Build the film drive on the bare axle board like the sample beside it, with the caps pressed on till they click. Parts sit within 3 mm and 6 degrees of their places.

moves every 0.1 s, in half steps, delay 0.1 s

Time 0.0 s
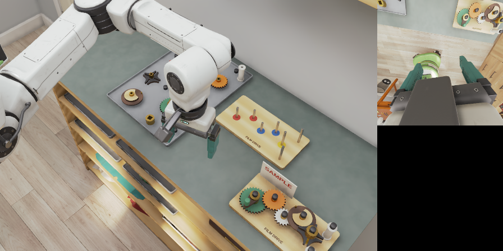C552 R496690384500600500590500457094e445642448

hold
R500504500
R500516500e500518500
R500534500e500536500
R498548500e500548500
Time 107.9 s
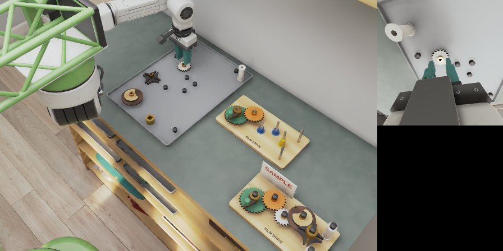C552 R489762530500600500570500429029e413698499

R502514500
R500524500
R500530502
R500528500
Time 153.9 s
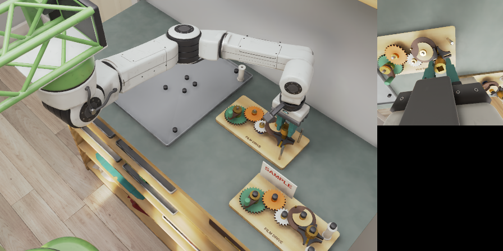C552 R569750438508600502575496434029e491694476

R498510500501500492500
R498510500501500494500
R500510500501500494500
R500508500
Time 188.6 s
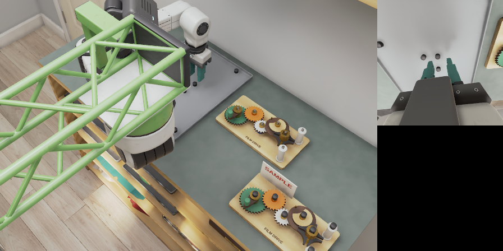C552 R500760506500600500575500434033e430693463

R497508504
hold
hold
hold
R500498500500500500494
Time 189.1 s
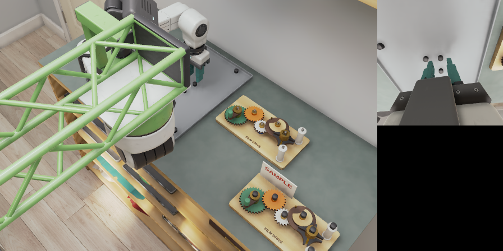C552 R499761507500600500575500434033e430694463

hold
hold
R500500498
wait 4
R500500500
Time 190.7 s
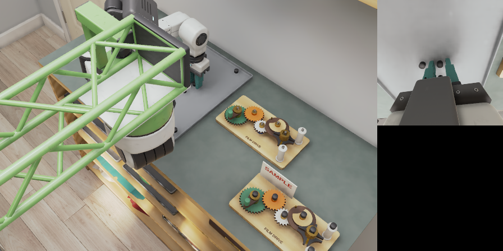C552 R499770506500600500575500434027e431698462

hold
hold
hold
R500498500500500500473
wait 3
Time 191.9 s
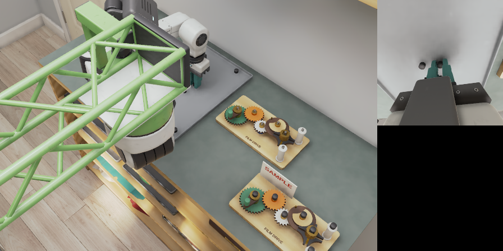C552 R499770506500600500575500434015e431698462

R526456471
R543452451e507476509
R558458433e516478512
R565466424e528482516
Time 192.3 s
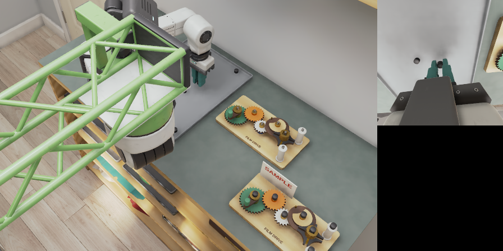C552 R506761499500600500575500434015e432693464

R570472421
R570474421
R570474421
R567476423e552492519
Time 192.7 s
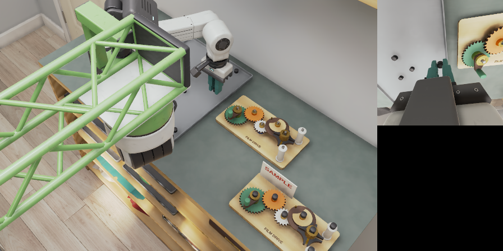C552 R520755483500600500575500434015e441692467

R565478426
R553484437
R537494455
R522504475
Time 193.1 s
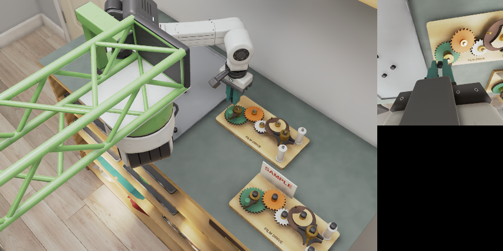C552 R533751469500600500575500434015e451692470

hold
hold
hold
hold
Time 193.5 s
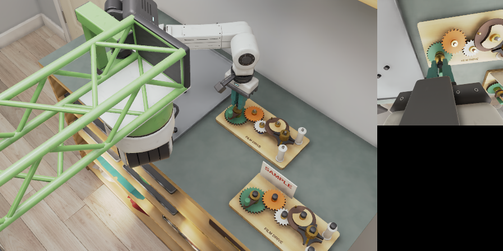C552 R534752467500600500575500434015e452692471

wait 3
R500502500
R500506500
R500510500
R500510500
R500512500
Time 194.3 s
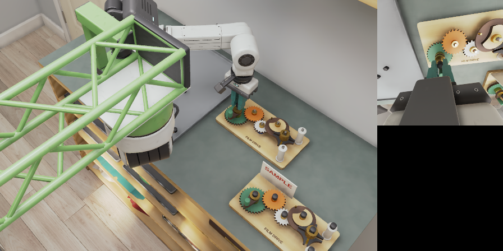C552 R534754467500600500575500434015e452693470

R500512500
R500512500
R500510498
R500508498
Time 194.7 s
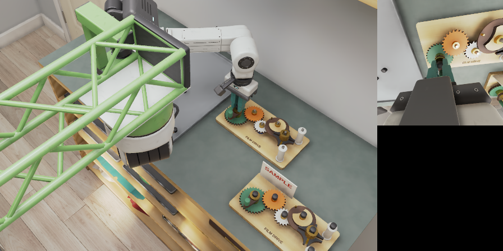C552 R534756467500600500575500434015e452695470

R500506500
R500500500
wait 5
R500500500500500500512
hold
hold
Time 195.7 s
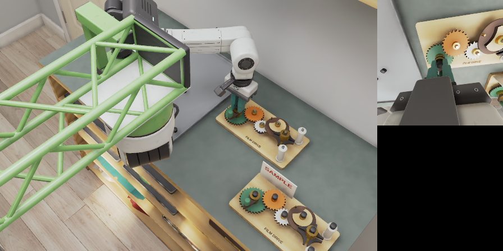C552 R535756467500600500575500434015e452695470

hold
hold
hold
R498492498
R498480498
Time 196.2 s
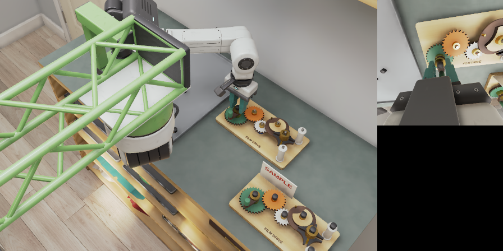C552 R534756467500600500575500434027e452695470

R495468503
R486462510
R468468524
R446486539
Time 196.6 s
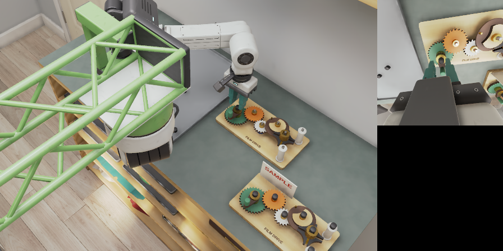C552 R532750468500600500575500434027e449691470

R428504551e434496481
R422516556e427500476
R419520557e433498474
R419524557
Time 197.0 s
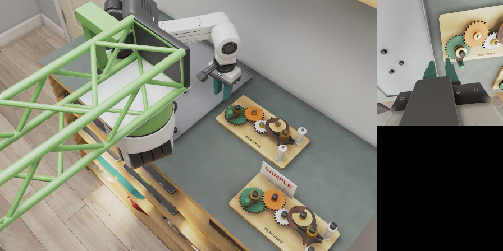C552 R518751479500600500575500434027e435691465

R417524559
R419524559
R422522556e453502473
R426522552e461500476
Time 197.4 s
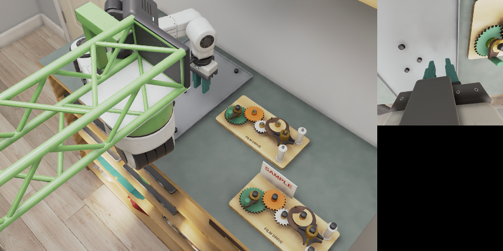C552 R501756491500600500575500434027e423693459

R442522540
R464522525
R482516512
hold
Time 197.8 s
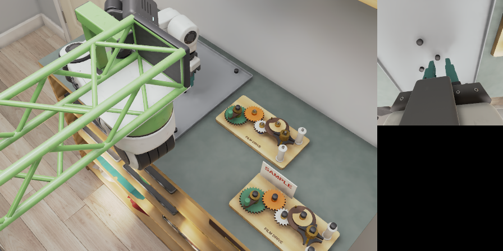C552 R490761498500600500575500434027e419694456

hold
hold
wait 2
R500506500
R500516500
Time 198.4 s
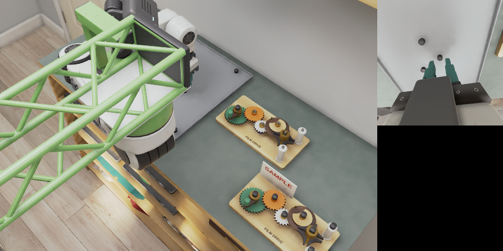C552 R490762498500600500575500434027e419695456

R502532500
R502540500
R500536500
R498524500
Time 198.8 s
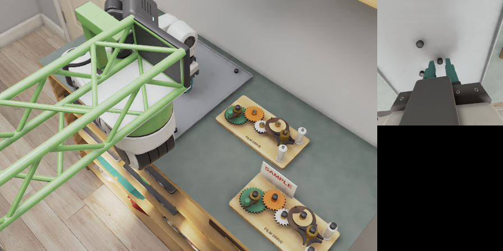C552 R490768499500600500575500434027e420699456

R500512500
R500504500
hold
hold
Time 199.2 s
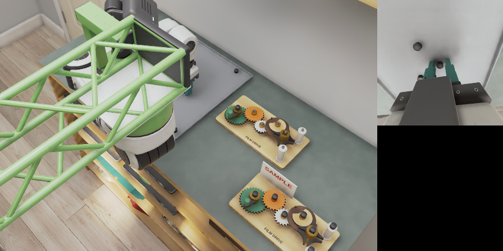C552 R490770499500600500575500434027e421700456

hold
R500498500500500500473
hold
hold
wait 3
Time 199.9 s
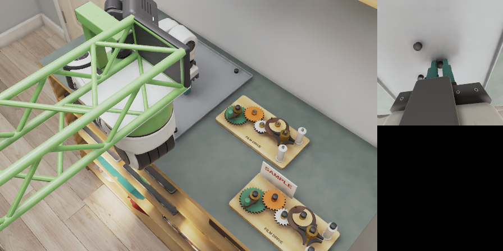C552 R490770499500600500575500434015e421700456

R502494498
R504482499
R516466490e503478508
R537452479e512472516
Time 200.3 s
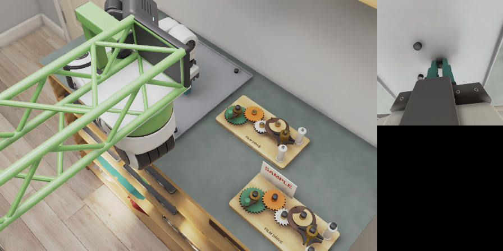C552 R491767498500600500575500434015e421698456

R559450466e527474524
R577458456
R584464451
R588468450
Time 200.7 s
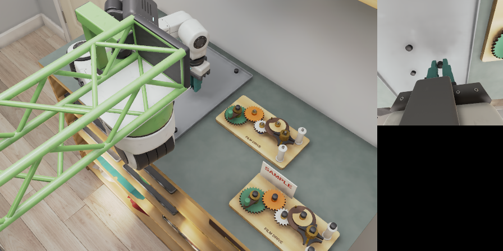C552 R504759491500600500575500434015e428694462

R586472449e564490531
R588472450e569490530
R588472452e573488528
R588472450e579492525
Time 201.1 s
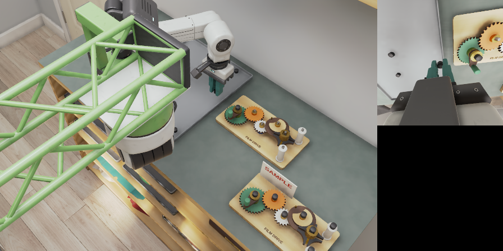C552 R522753481500600500575500434015e443692468

R588476450e584494522
R588482450e586494518
R579496454e579498513
R566514463
